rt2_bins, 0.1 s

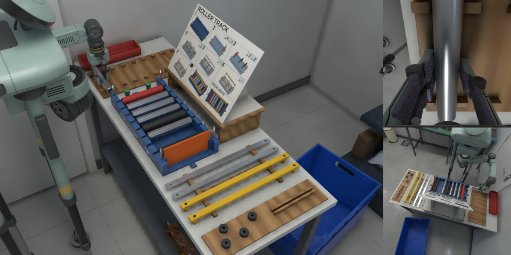R 438 326 34, 0 1 -100, 100 1 0, 31. Base. Camera 37 -1104 1076, 38 62 -68, 86 -52 1

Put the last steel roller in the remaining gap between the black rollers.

0 128 128 134 128 128 128 212 128 128 128
